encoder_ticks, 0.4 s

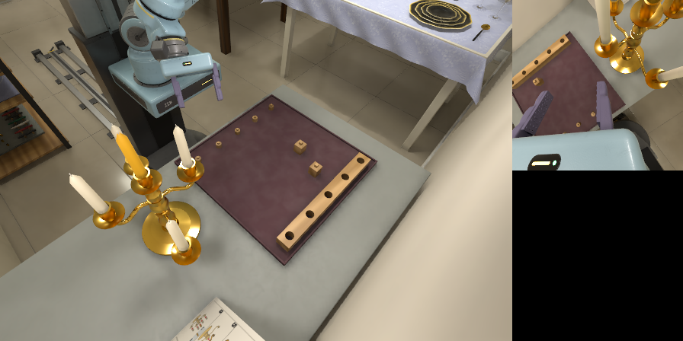R joints -47 57 -105 127 -63 -69 -52, 515 -161 282, 64 -33 -70, -46 -89 1, 72. Torso joints 481. Camera 941 -390 684, -39 42 -82, 72 70 2
1515,2695,849,3492,1329,1263,1462,72,481

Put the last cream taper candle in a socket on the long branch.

1448,2736,855,3448,1293,1301,1575,72,481
